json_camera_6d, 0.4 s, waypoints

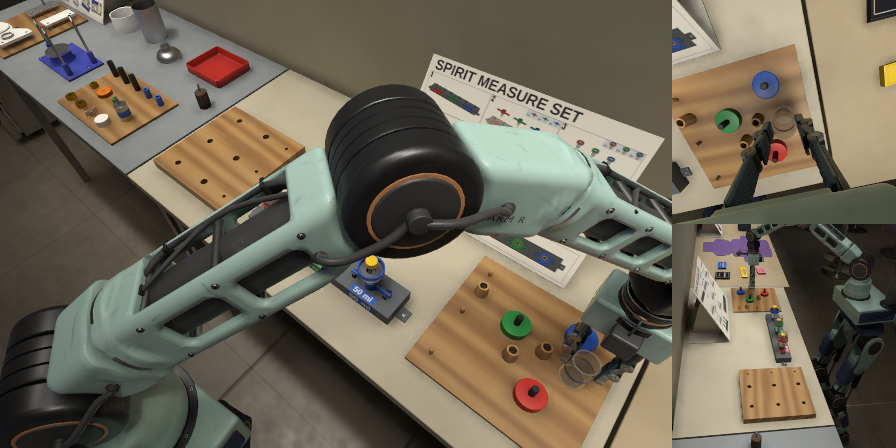R 380 207 647, 7 62 78, 75 49 -45, 39. Base. Camera 1587, -6 -62 -78
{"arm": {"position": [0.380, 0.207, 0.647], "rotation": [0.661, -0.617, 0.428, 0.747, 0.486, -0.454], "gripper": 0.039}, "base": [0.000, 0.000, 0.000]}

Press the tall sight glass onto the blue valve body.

{"arm": {"position": [0.357, 0.165, 0.611], "rotation": [0.659, -0.621, 0.424, 0.749, 0.487, -0.449], "gripper": 0.031}, "base": [0.000, 0.000, 0.000]}
